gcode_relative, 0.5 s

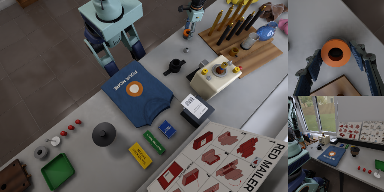R 299 379 31, 1 0 -100, -83 55 -1, 63. Base. Camera 651 -308 759, -29 22 -93, 68 73 -4

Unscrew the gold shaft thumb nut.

G91 G1 X1.2 Y-1.7 Z26.1 A0.0 B0.0 C-1.5 S73.7
